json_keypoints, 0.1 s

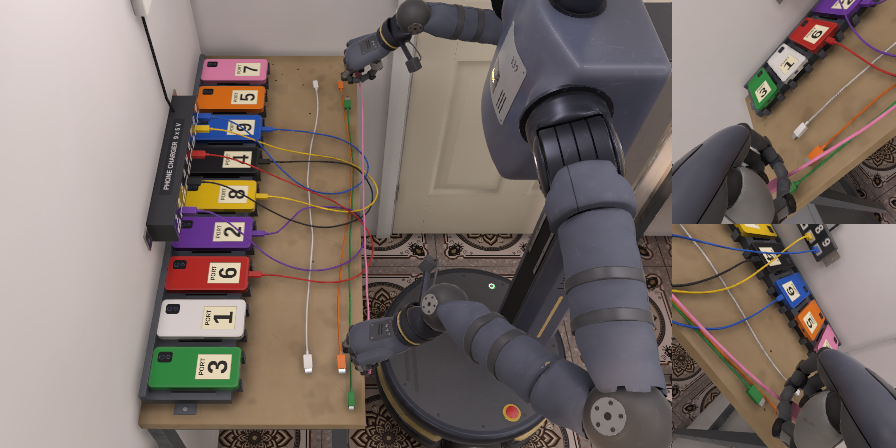R 335 -371 79, 4 -25 -97, 98 19 -1, 0, tips 17 41 107, 19 53 108, 7 45 63, -10 43 56, -22 42 51. L 334 329 79, 1 11 -99, -100 7 -1, 0, tips 18 -41 107, 19 -53 108, 7 -46 62, -10 -43 55, -22 -42 50. Base. Camera 393 793 1144, 0 -58 -82, -100 0 0
{"right": {"points": [330.1, -341.7, 194.9, 325.1, -373.4, 78.8, 344.8, -369.6, 78.7], "thumb": [17.4, 40.7, 107.0], "index": [19.0, 53.5, 108.0], "middle": [6.7, 45.5, 62.6], "ring": [-10.2, 43.4, 55.9], "little": [-22.2, 41.9, 50.7]}, "left": {"points": [332.5, 316.5, 198.6, 324.3, 329.8, 79.2, 344.3, 328.5, 79.4], "thumb": [17.7, -40.7, 106.7], "index": [18.9, -53.1, 107.9], "middle": [6.6, -45.5, 62.3], "ring": [-9.9, -43.0, 55.3], "little": [-21.9, -42.0, 50.3]}, "base": [0.0, 0.0, 0.000]}

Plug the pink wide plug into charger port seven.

{"right": {"points": [367.6, -333.5, 197.4, 367.8, -364.6, 81.0, 386.7, -358.2, 81.1], "thumb": [19.9, 55.7, 97.0], "index": [22.1, 40.5, 99.0], "middle": [6.8, 45.5, 62.9], "ring": [-10.7, 43.1, 55.5], "little": [-22.2, 41.7, 50.9]}, "left": {"points": [373.1, 312.1, 199.8, 367.2, 325.8, 80.3, 386.8, 321.7, 80.5], "thumb": [19.7, -56.7, 96.2], "index": [21.9, -39.1, 98.4], "middle": [6.6, -45.6, 62.6], "ring": [-10.0, -43.0, 55.1], "little": [-21.3, -41.6, 50.3]}, "base": [0.1, 0.0, 0.000]}
